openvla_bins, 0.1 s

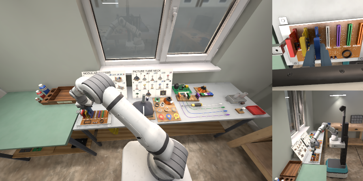R -399 168 775, 0 69 72, 100 -5 5, 11. Base. Camera 771, 0 -69 -72

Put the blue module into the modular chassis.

128 129 129 128 128 128 0 128 128 128
